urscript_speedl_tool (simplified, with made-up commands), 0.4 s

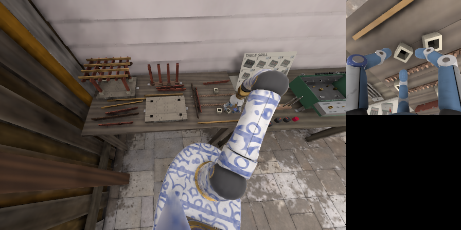R 437 759 483, 0 100 0, -57 0 82, 50, tips 0 -34 147, 28 17 147, -28 17 147. Base. Camera 825, 0 87 49, 100 0 0

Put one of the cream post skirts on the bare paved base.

speedl(in_tool([0.001, -0.001, 0.066, 0.00, 0.00, -0.02]), a=5)
rq_move(164)
set_thumb([0.000, 0.000, 0.000])
set_index([0.000, 0.000, 0.000])
set_middle([0.000, 0.000, 0.000])
set_base([0.000, 0.000, 0.000])
